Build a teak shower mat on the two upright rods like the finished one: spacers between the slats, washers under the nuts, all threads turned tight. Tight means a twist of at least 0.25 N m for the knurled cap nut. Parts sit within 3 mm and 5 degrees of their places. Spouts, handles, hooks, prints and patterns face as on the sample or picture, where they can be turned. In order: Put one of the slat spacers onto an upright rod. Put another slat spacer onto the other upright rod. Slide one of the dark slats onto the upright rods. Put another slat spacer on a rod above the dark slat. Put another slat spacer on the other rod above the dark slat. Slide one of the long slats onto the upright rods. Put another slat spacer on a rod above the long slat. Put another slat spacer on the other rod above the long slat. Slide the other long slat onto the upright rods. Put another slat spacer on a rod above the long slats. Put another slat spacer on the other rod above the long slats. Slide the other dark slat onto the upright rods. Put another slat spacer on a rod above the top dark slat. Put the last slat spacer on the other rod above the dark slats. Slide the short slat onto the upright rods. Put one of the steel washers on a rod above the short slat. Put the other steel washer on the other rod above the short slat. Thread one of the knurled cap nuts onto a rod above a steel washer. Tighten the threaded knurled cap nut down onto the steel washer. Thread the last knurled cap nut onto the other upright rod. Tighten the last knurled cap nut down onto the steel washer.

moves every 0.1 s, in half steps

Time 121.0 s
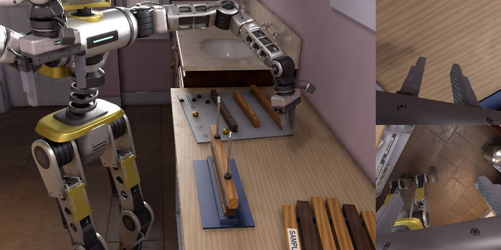C528 R434591454500600500438500421110e363545464 L587669565519597485438500422037e534585623

L507504538502462504500e496496512
L506504536502464504500
L506502536502462504500
L504502538502462504500e497506515
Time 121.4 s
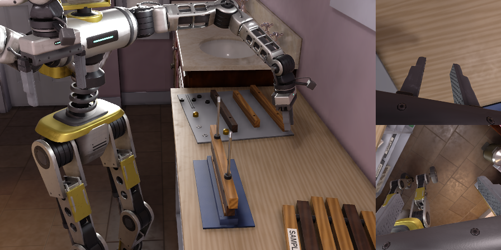C528 R434591454500600500438500421110e363545464 L589669573520598492463500407037e534585625

L503504537502462504500e495510516
L503504537502462504500e495510516
L503504537500462503500e495504514
L503504537500462503500e496500512
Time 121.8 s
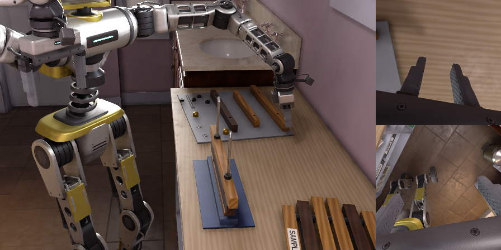C528 R434591454500600500438500421110e363545464 L589670581518598498491500400037e533587629

L504502535500462503500e498498506
L504502535500462503500
L503504537499462504500
L503504537499462504500
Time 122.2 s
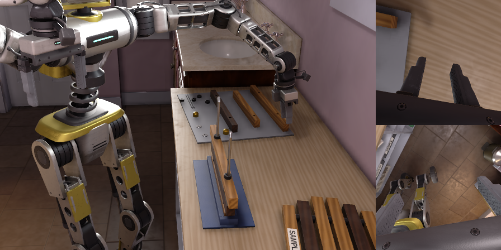C528 R434591454500600500438500421110e363545464 L590671589515599503520499402037e532587631

L503504537499464504500
L502502534499464504500
L502502534499462504500
L502504534500462503500
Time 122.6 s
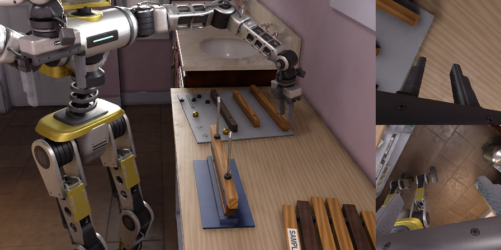C528 R434591454500600500438500421110e363545464 L590671596512599505543500410037e531587633

L503504537499462502500
L503504537498462503500
L504502535498462503500
L502502534498462503500
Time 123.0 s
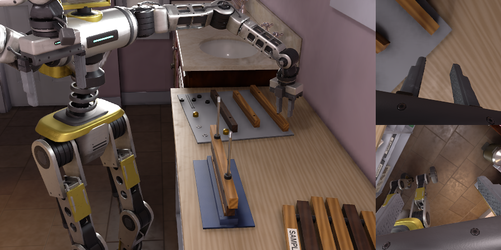C528 R434591454500600500438500421110e363545464 L591672605507600507570500429037e531588634

L502502534498462503500
L502504534498462503500
L502504531499466502500
L502502521499478502500
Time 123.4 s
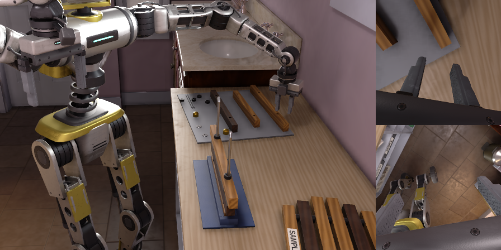C528 R434591454500600500438500421110e363545464 L591673612503600507586500449037e530589636

hold
hold
hold
L502502514498486499500
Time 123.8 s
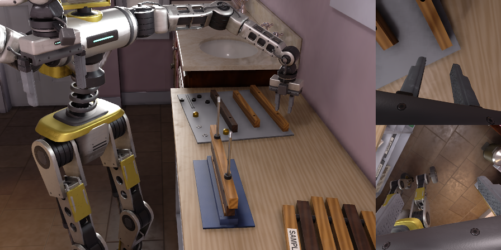C528 R434591454500600500438500421110e363545464 L591673612503600506588500452037e530589636

L503502527497468500500
L504502535496462502500
L504502532496462502500
L502504534497462500500
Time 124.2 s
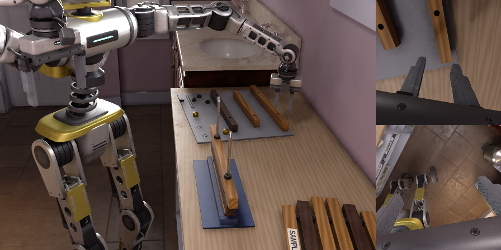C528 R434591454500600500438500421110e363545464 L592673619501600504598500478037e529590638

L502504534497462500500
L504504535497462500500
L504504532496464499500
L504502528497468500500
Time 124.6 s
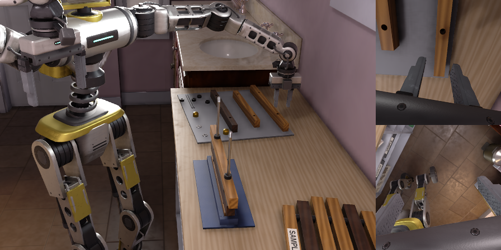C528 R434591454500600500438500421110e363545464 L593674627500600501600500506037e528591640

L503500522497474500500
L502502514498482499500
L500502510498490499500
L501500506500494500500
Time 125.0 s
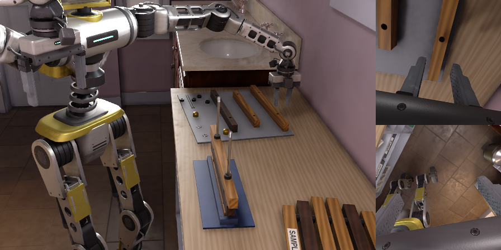C528 R434591454500600500438500421110e363545464 L593674630500600500598500518037e527592641

L500500503
hold
hold
hold
L498504516
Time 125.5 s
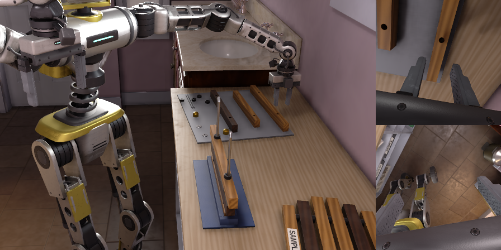C528 R434591454500600500438500421110e363545464 L593674630500600500598500519037e528592640

L494508532
L490512554
L488516571
L484520585
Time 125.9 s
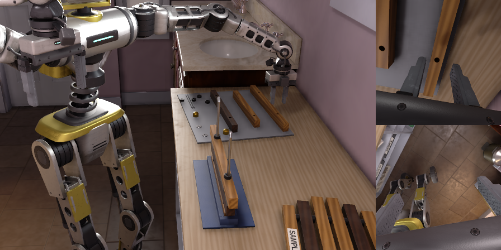C528 R434591454500600500438500421110e363545464 L591677641500600500598500519037e525593644

L483522584
L487526572
L491532553
L496540529
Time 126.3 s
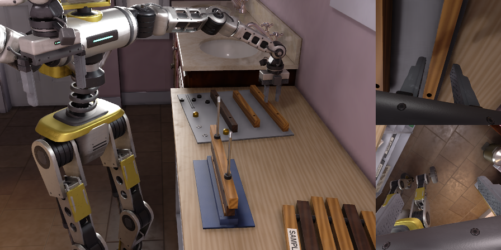C528 R434591454500600500438500421110e363545464 L588683656500600500598500519037e524597646

L498544509
L500536500
L500524500
L500512500
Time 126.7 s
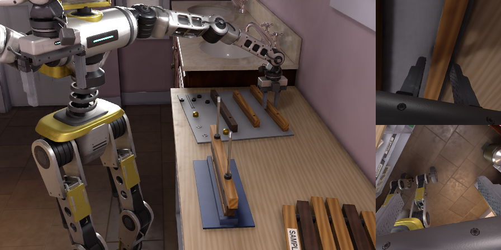C528 R434591454500600500438500421110e363545464 L588690658500600500598500519037e525603641

L500506500
hold
L500500500
hold
hold
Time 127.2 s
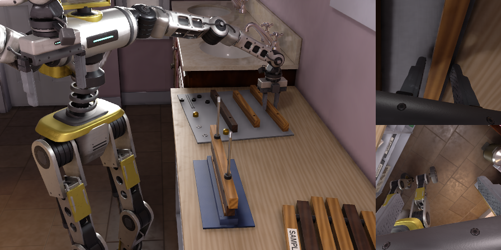C528 R434591454500600500438500421110e363545464 L588691658500600500598500519037e525604640

L500500500500500500480
hold
hold
hold
hold
L500500500500500500493
L500500500500500500504
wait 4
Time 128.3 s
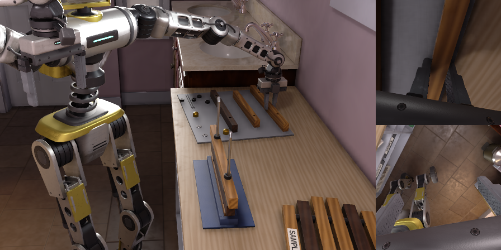C528 R434591454500600500438500421110e363545464 L588691658500600500598500519022e525604640

L500480500
L500456500
L495428494500506500500
L485412479500514500500
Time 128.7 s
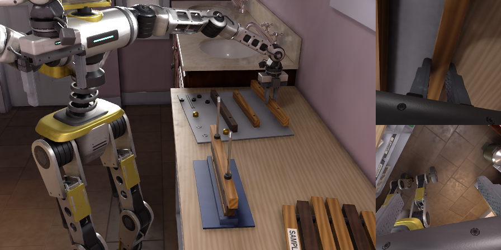C528 R434591454500600500438500421110e363545464 L588683657500600500599500517022e523596647

L474422464499524502500
L466442448499534502500
L464456441500538500500
L464458441498538499500
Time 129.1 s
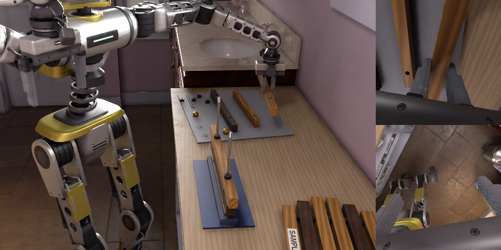C528 R434591454500600500438500421110e363545464 L581669647500600501600500494022e514590658

L461458442497538500500
L461458442499538502500
L461460442500538500500
L464460441500540500500e487504511
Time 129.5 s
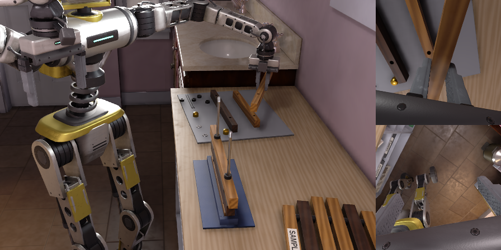C528 R434591454500600500438500421110e363545464 L573660634501600500594500466022e508589663

L463460443499538502500e489506505
L461460442499538502500e493504502
L463458443500538500500e497500500
L463458443500538500500e502498497
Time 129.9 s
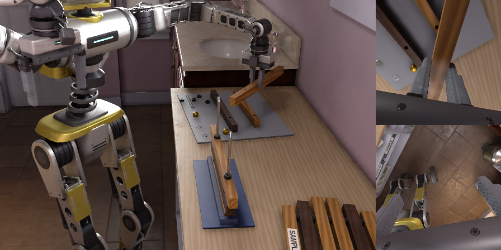C528 R434591454500600500438500421110e363546464 L565651622501600500580500440022e507590665

L463460443499538502500e506496495
L461460442499538502500e512496491
L461460442500538500500
L463458443500538500500
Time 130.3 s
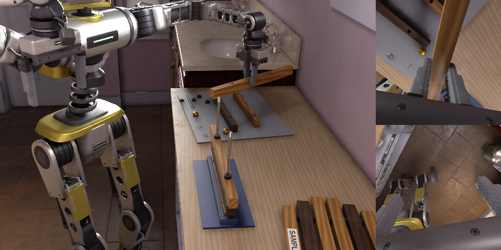C528 R434591454500600500438500421110e363546464 L556642609500600500559500420022e509589663

L464458441500538500500
L464460441500538500500
L464462444500538500500
L465464447500538500500
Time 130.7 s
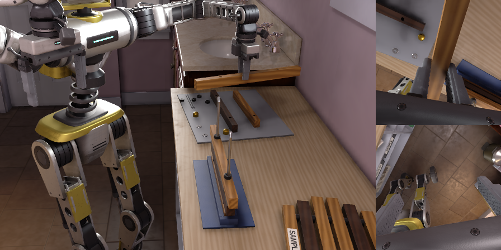C528 R434591454500600500438500421110e363545464 L549634597500600500534500406022e513587659

L468466449500538500500
L467468451500538500500e524480471
L468470452500538500500e521472471
L472472454500538500500e524476468
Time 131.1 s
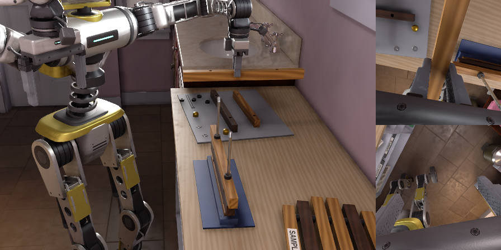C528 R434591454500600500438500421110e363545464 L541627586500600500505500400022e519582653

L473474455499538502500
L472478457499538502500
L474482461500538500500
L474482464500538500500
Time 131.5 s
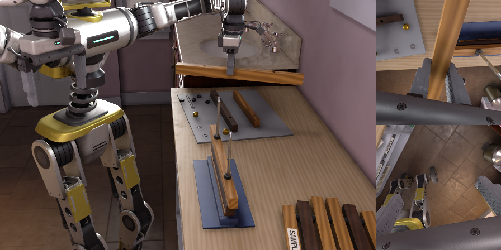C528 R434591454500600500438500421110e363545464 L536622576500600500476500403022e523579646

L476484465500538500500
L478488466500538500500
L479490467498538499500
L481492469498538499500
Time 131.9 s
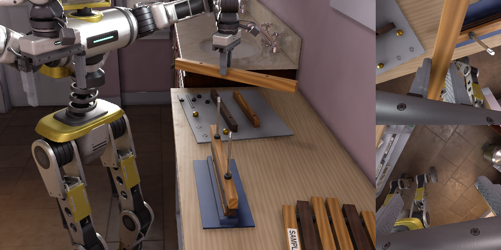C528 R434591454500600500438500421110e363545464 L531619569500600500449500414022e527576640

L483494473500538500500
L483496475500538500500e508486479
L485498477500536500500
L485500477498536499500
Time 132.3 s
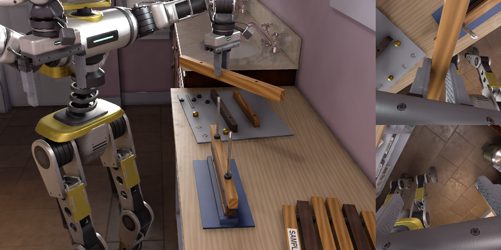C528 R434591454500600500438500421110e363545464 L527619563500600500426500432022e529573635

L487502478499538502500
L487502478499538502500
L485502479500538500500
L485502479498538499500
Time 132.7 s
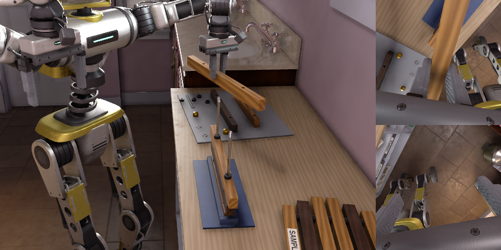C528 R434591454500600500438500421110e363545464 L524619559500600500410500457022e531573630

L487500478498538499500
L485500479500536500500
L489502482500530500500
L491502486500524500500e502490484
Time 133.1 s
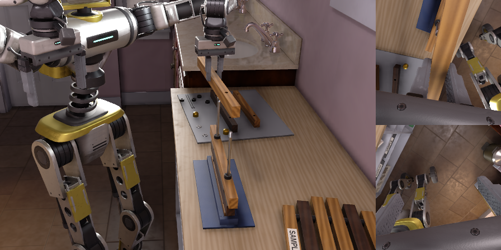C528 R434591454500600500438500421110e363545464 L521620554500600500402500482022e532573625

L496500492500514500500e500492493
hold
hold
hold
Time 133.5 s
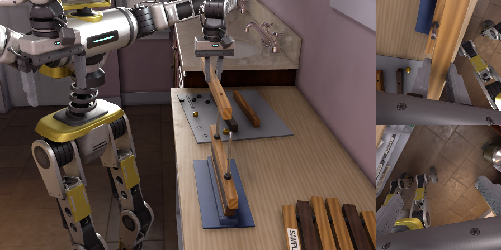C528 R434591454500600500438500421110e363545464 L521620553500600500401500488022e532572624

L498498499500504500500
L496500495500508500500
L498500496500506500500
L498498499
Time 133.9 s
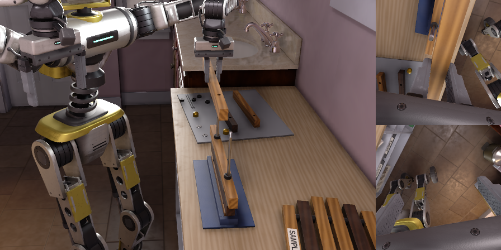C528 R434591454500600500438500421110e363545464 L520620552500600500400500492022e533572623

hold
hold
hold
L503502482
L510504463
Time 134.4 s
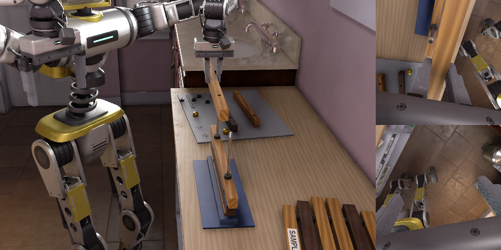C528 R434591454500600500438500421110e363545464 L520620550500600500400500492022e533572622

L515506439
L518508424498502499500
L519508420
L517508423
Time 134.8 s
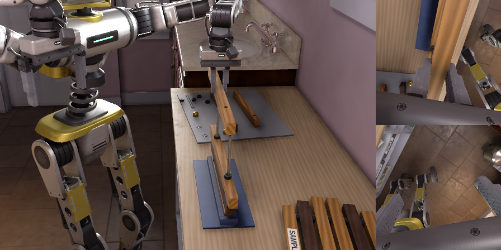C528 R434591454500600500438500421110e363545464 L525622534500600500400500493022e535571607

L515506436
L513506452
L507506470
L503508485
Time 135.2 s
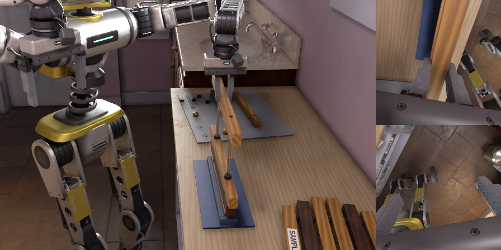C528 R434591454500600500438500421110e363545464 L527624525500600500400500493022e534572597

L501510496
L500510500
L500510500
L500510500
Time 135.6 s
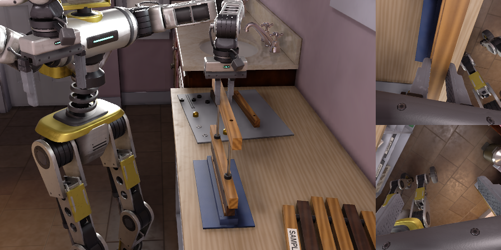C528 R434591454500600500438500421110e363545464 L527627525500600500400500493022e534573596

L500512500
L500510500
hold
hold
hold
